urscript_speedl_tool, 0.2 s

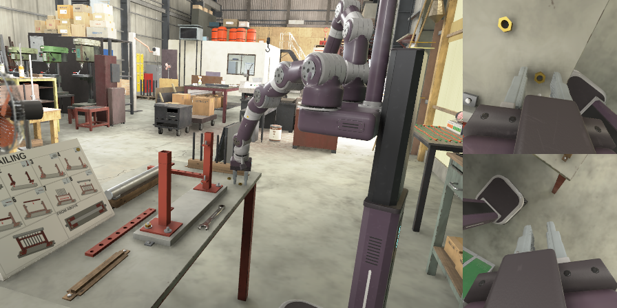R 391 141 1658, -31 94 -15, -43 0 90, 24. L 70 509 1522, 3 96 27, 99 0 -11, 40. Base. Camera 527, 1 24 97, 100 -5 0

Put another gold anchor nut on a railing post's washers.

speedl(in_tool([0.000, 0.000, 0.000, 0.00, 0.00, 0.00]), a=5) # right
rq_move(190) # right
speedl(in_tool([-0.003, -0.002, 0.006, -0.02, 0.04, -0.01]), a=5) # left
rq_move(146) # left
set_base([0.000, 0.000, 0.00])
